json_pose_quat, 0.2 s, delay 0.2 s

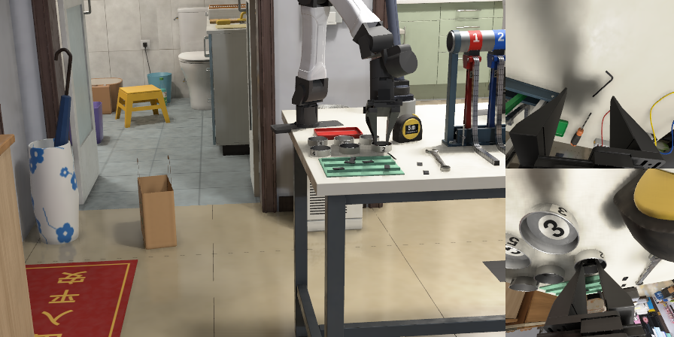R 365 -201 16, 41 -12 -90, 29 96 0, 23. L 291 377 132, 2 0 -100, -2 100 0, 75. Camera 1920 -837 457, -94 19 -29, 21 98 -3
{"right": {"position": [0.365, -0.201, 0.016], "rotation": [0.216, 0.144, 0.965, -0.032], "gripper": 0.023}, "left": {"position": [0.291, 0.377, 0.132], "rotation": [0.008, -0.012, 1.000, 0.002], "gripper": 0.075}}

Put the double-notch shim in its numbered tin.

{"right": {"position": [0.364, -0.201, 0.015], "rotation": [0.214, 0.144, 0.965, -0.032], "gripper": 0.038}, "left": {"position": [0.292, 0.377, 0.132]}}
